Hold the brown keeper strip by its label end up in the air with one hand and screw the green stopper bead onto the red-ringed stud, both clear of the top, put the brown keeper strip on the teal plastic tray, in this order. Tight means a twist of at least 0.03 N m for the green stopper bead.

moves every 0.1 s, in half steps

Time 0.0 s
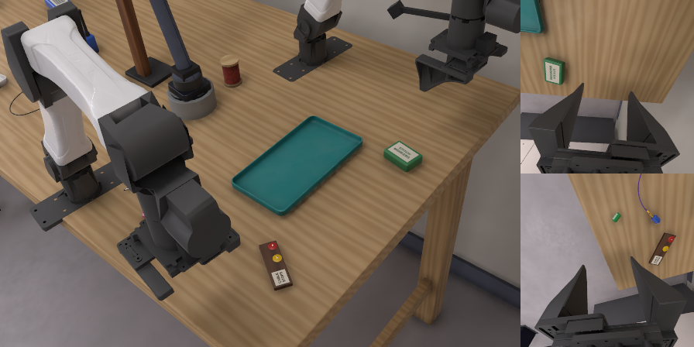C544 R450665373498600503577500564075 L564667468498600502577500564075

R500500500500500500475
R513506506500504500500
R530516516500510500500
R558530527500520500500
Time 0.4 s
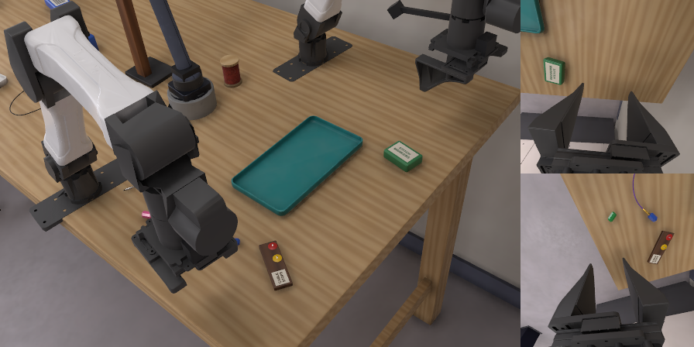C544 R454667375499600503580499560050 L564667468498600502577500563075

R585542539498528499500
R605552548498534499500
R612554553498536499500
R606550551499536497500
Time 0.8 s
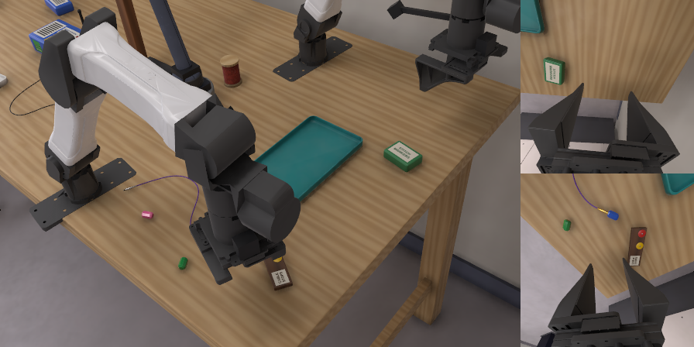C544 R473676384500600502591500542050 L564667468498600502577500564075

R596544546499532497500
R577534538499526497500
R556526528500518500500
R532516517
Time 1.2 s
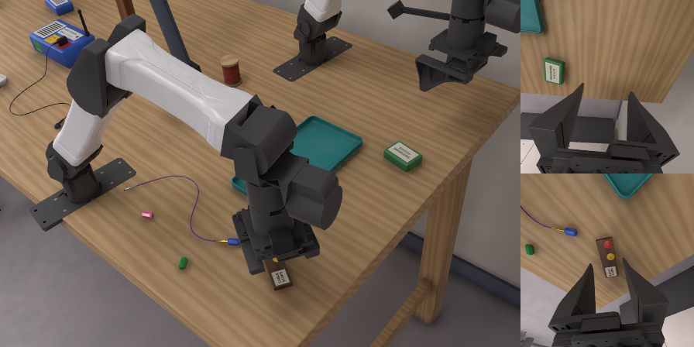C544 R485682390501600501596499527050 L564667468498600502577500563075

R516510507500504500500
hold
hold
hold
R495516498
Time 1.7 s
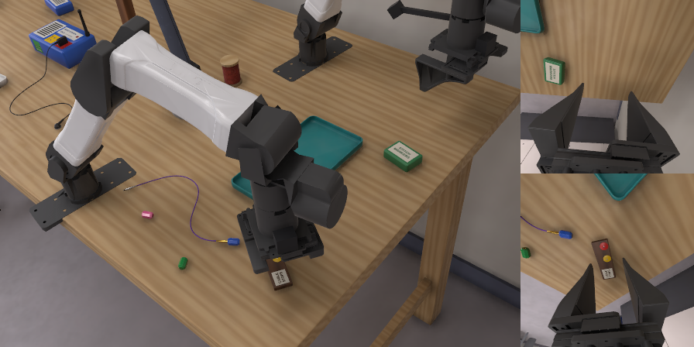C544 R486682390501600500597499526050 L564667468498600502577500563075

R489528495499500502500
R487540499
R490542498498500504500
R495534498499500502500
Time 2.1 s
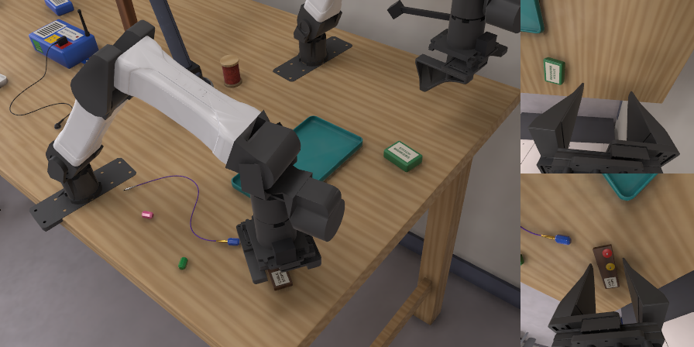C544 R485689390499600500597500526050 L564667468498600502577500563075

R495524496
R497516497
R496512498
hold
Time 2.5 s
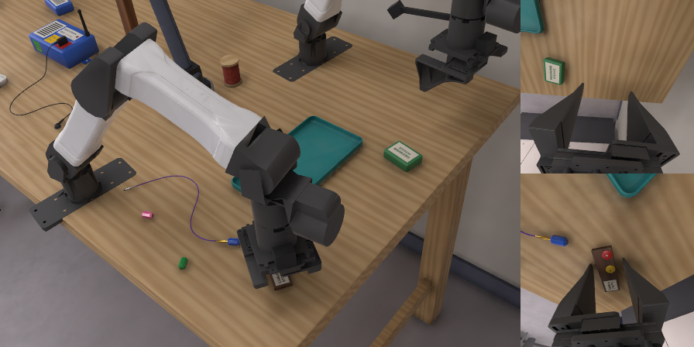C544 R485691390500600500596500526050 L564667468498600502577500564075

hold
R496506498501500503460
R496508498501500503460
R496506498499500502463
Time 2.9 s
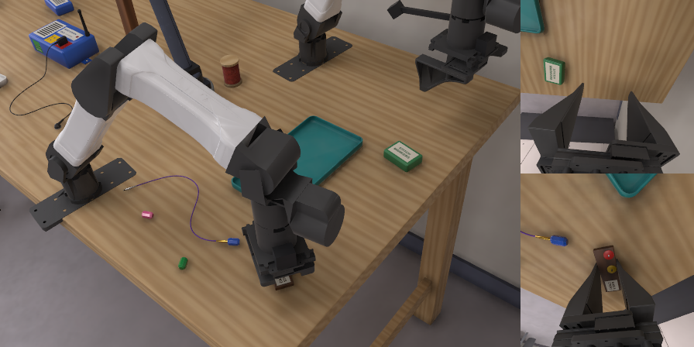C544 R485691390500600500596500526029 L564667468498600502577500563075

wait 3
R498482504499494502500 L491506481484492501461
R501456512497484501500 L479512460467484505500
R505438522494460499500 L463516432445476510500
R509430537490432498500 L451516414430472514500
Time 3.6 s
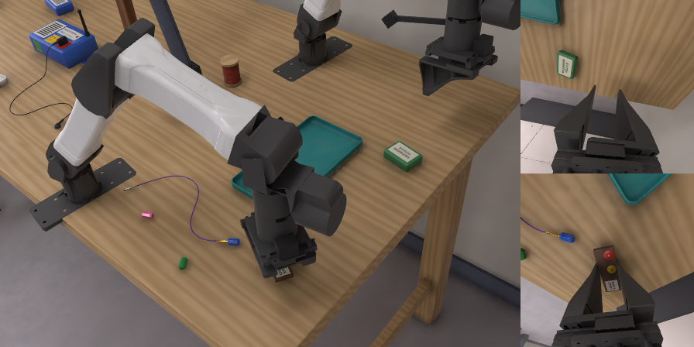C544 R485686392499600499593501537029 L561670461495598483571515569036

R511436553486406498500 L439508406423474524500
R508444563485390500500 L433500410422480530500
R509448566482382501500 L427490418422492537500
R508450565482382501500 L417482431424502540500
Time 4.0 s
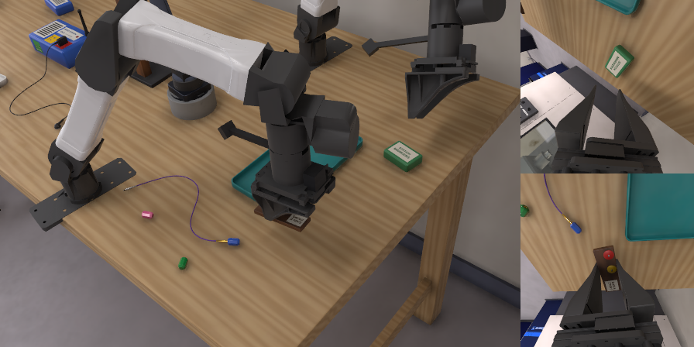C544 R487675403503599490549507587029 L549671443485575436555560558036

R508450565480382504500 L407474444430514547500
R508450565479384503500 L396468457434526549500
R508454563479390503500 L390464476441540548500
R505458557480402504500 L386466494448550542500
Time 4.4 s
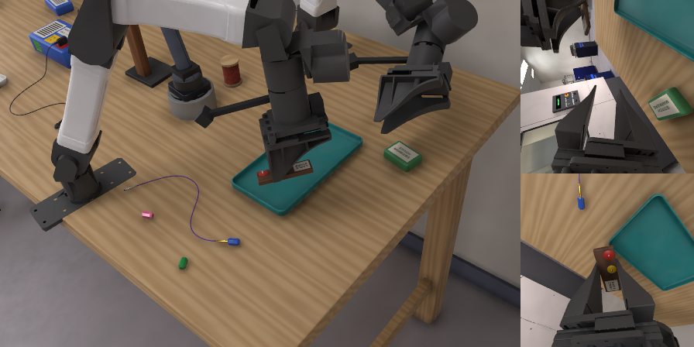C544 R489667416511598483477519595029 L531665434457532416537592516036

R503466546483424503500 L388476515459558536500
R503474532488446503500 L395484527468560527500
R501486518493470501500 L420490530480550515500
L445494523489536506500
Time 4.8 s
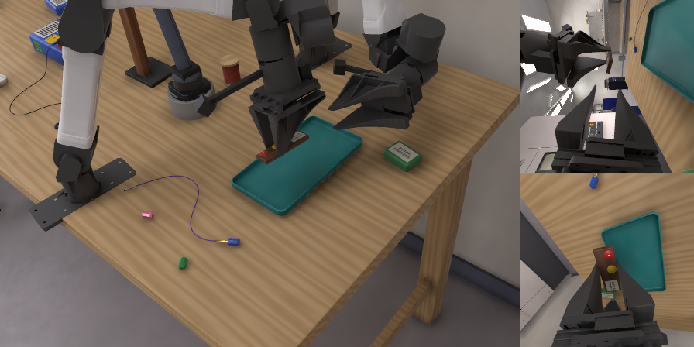C544 R490662423516597481442525577029 L512661437426503433519597484036

L472498514495520502500
R501494498
L497504501
hold
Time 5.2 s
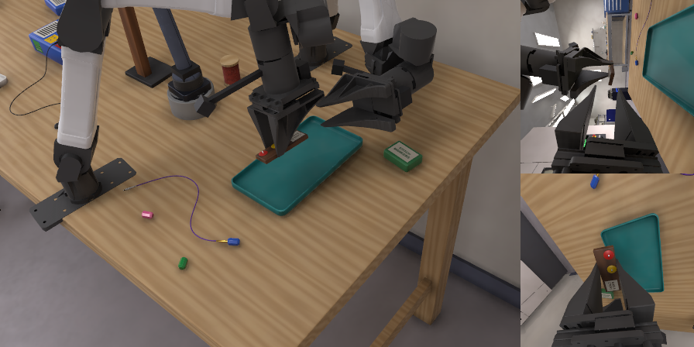C544 R489662423516597481441525577029 L509661438421501439517597480036

hold
R501494498 L485506484
L471512471502502501500
L457514459502504501500
L449514453502504501500
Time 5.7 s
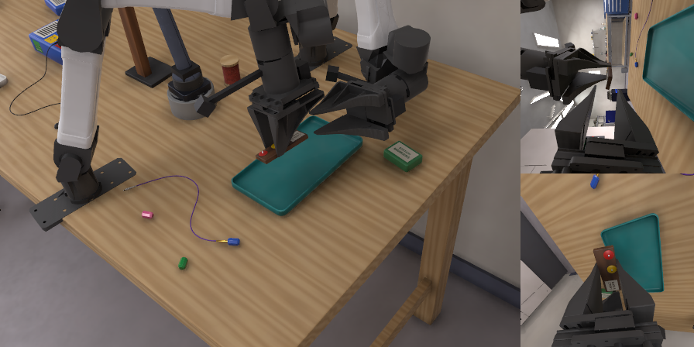C544 R489662423516597481441525577029 L505662434420501440516597481036

L448510454
L452506460
L462502472
L472502479
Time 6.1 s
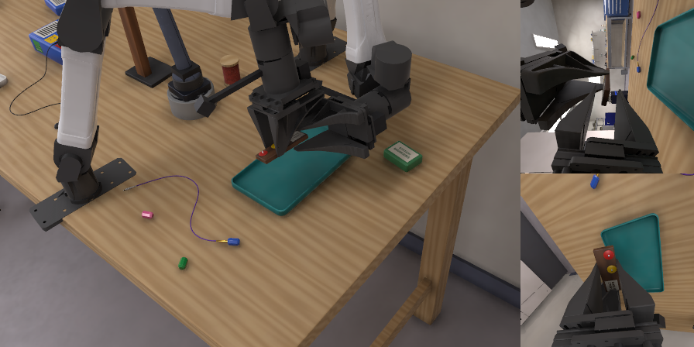C544 R489662423516597481441525577029 L496664427419502441516597481036

hold
L494500493
L497500497500502500500
L499500497500502500464
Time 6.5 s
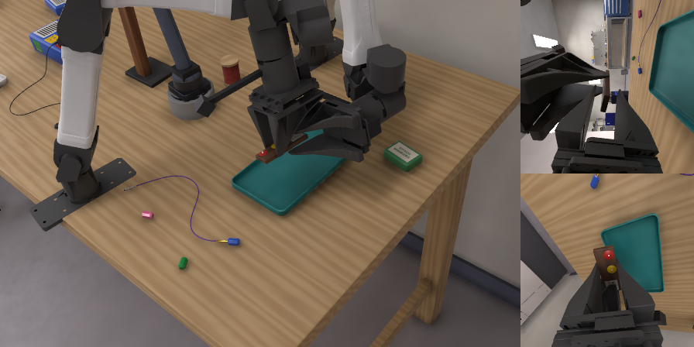C544 R489662423516597481441525577029 L494664426419501441516597481036

hold
hold
L496502498
hold
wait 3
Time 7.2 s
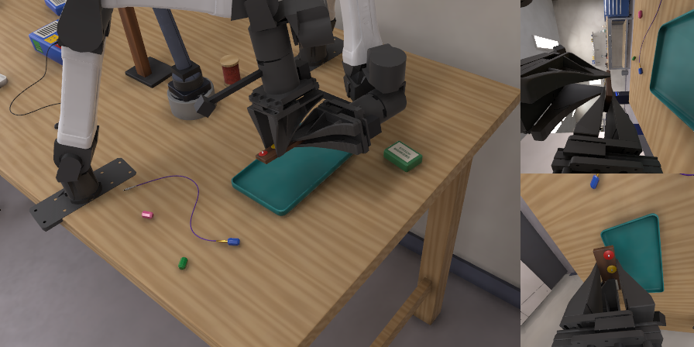C544 R489663423516597481441525577029 L494663425419501441516597480007

R501494498498498499517
hold
hold
hold
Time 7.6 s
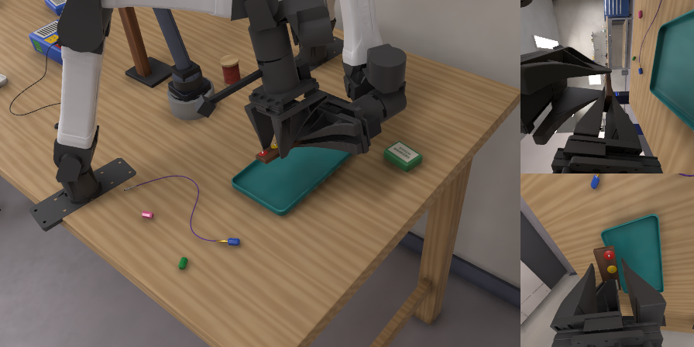C544 R489663423516597481440525576046 L494663425419501441516597480007

R494486495
R479474488500502500500
R458468476501504498482
R438470458501512498500
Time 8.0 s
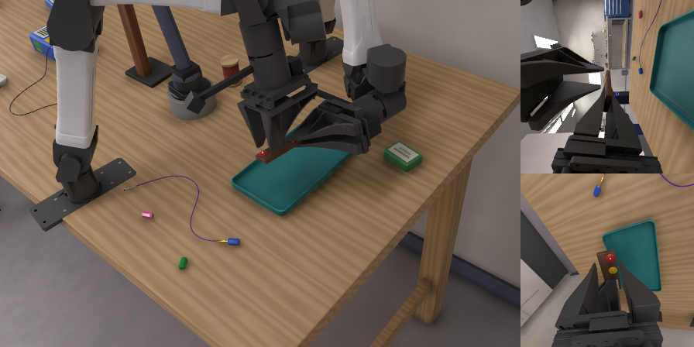C544 R485659420516597481442525578029 L494663425419501441516597480007

R427486449506532496500
R431508449511560494500
R438526452516586494500
R445534457518602495500
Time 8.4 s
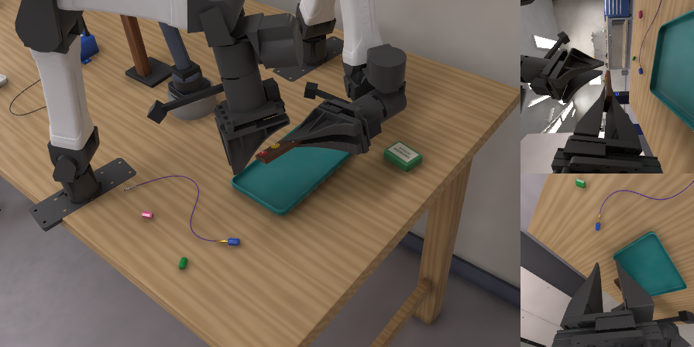C544 R472661410511598482480520596028 L494663425419501441516597480007

R448534459519610493500
R451534458519612493500
R453534459517610492500
R453536459516612494500
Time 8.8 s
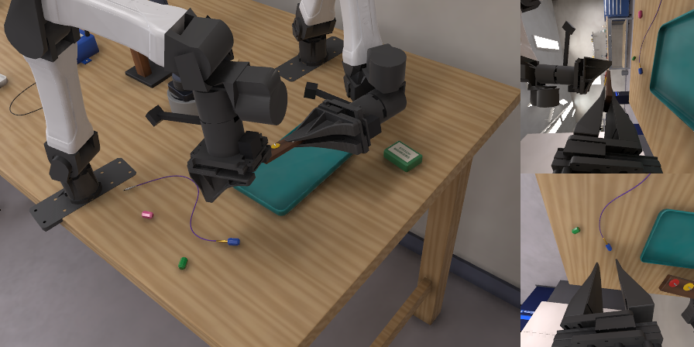C544 R463667402505599487550509586028 L494663425419501441516597480007

R452536460515612496500
R452534460515614496500
R454534461513612495500
R454534461513610495500
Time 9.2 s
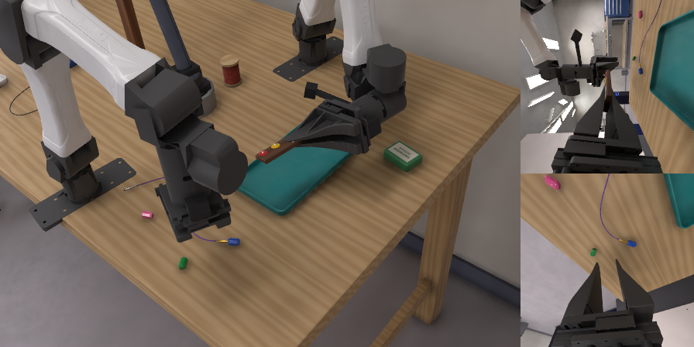C544 R454674394500600495596501530028 L494663425419501441516597480007

R460538466511594496500
R468544474509574500500
R479544484506550501500
R488538492504528500500
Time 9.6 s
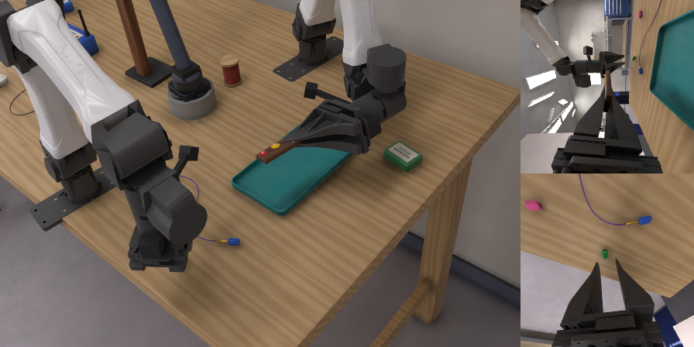C544 R449681389500600500599500486028 L494663425419501441516597480007

R496530498
R497518501
hold
hold
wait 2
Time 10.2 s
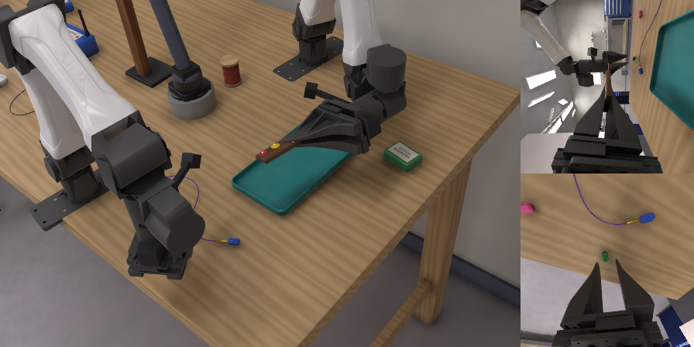C544 R449684389500600500599500484028 L494663425419501441516597480007

R496516498500502500500
R492528494
R489536495499502502500
R493536497
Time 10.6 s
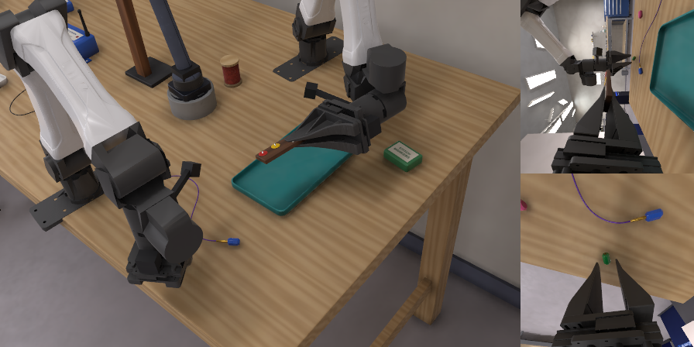C544 R447688388500600499598500482028 L494663425419501441516597480007

R496528498
R496520498
R496512498
hold
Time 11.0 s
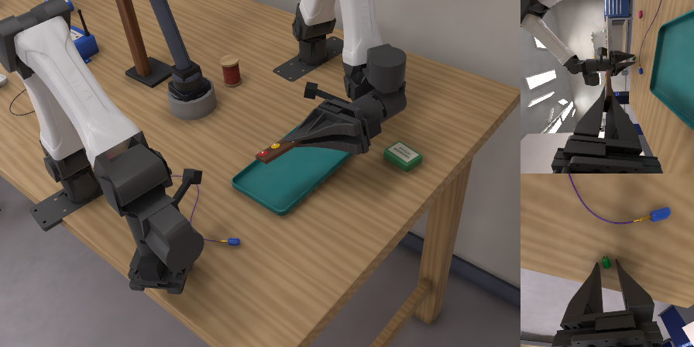C544 R447691388500600499598500482028 L494663425419501441516597480007

hold
R496504500502500501472
hold
hold
